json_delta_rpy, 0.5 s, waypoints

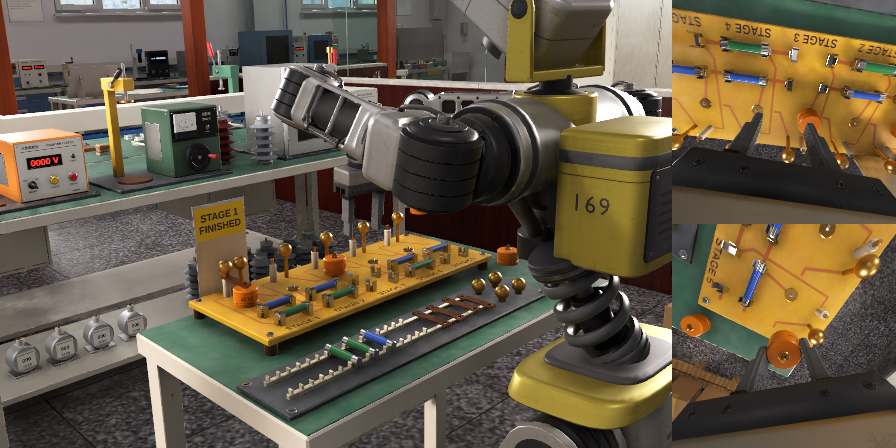R 539 -298 118, 0 0 -100, 73 68 0, 43. L 490 -78 117, 8 -1 -100, 8 100 0, 58. Base. Camera -460 820 483, 73 -63 -27, -66 -75 -3

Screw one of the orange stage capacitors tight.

{"right": {"position": {"x": -19.7, "y": 59.2, "z": -28.8}, "rotation": {"roll": 0.5, "pitch": -0.1, "yaw": 35.3}, "grip": 0.30}, "left": {"position": {"x": 23.9, "y": 46.8, "z": -9.4}, "rotation": {"roll": 0.1, "pitch": 3.5, "yaw": 53.2}}, "base": {"forward": 0.1, "left": 0.0, "turn_left": 0.0}}
